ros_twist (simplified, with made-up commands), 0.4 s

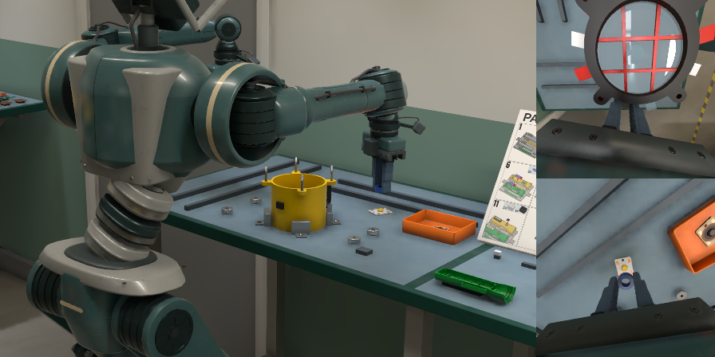R 607 -150 68, 0 0 -100, -39 -92 0, 26. L 511 241 199, 0 1 -100, -96 29 0, 15. Base. Camera -1089 -1207 659, 74 61 -28, 64 -77 1

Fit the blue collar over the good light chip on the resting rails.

right_twist: {linear: {x: 0.006, y: 0.001, z: -0.068}, angular: {x: -0.02, y: 0.00, z: -0.07}}
right_gripper: {position: 0.023}
left_twist: {linear: {x: 0.000, y: 0.000, z: 0.000}, angular: {x: 0.00, y: 0.00, z: 0.00}}
left_gripper: {position: 0.000}
cmd_vel: {linear: {x: 0.000, y: 0.000}, angular: {z: 0.000}}
